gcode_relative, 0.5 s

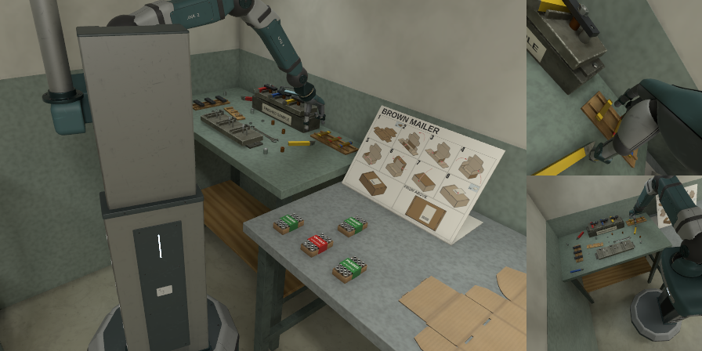R 192 -679 924, -12 -5 -99, 34 -94 1, 57, tips 15 -2 124, 15 96 125, 6 44 75. Base. Camera -1097 106 1536, 79 -35 -50, -38 -92 4

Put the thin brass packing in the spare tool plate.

G91 G1 X-29.2 Y-58.7 Z-15.8 A0.6 B-0.9 C-4.6 S57.3
